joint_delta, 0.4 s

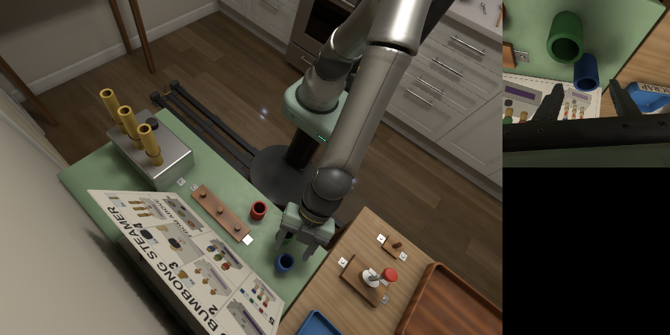R joints -35 28 -8 111 1 15 7, 550 271 85, 42 17 -89, -37 93 0, 62. Torso joints 510. Camera 759 230 713, -42 -26 -87, -68 73 11

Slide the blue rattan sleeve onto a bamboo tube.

R516571513465505463495500
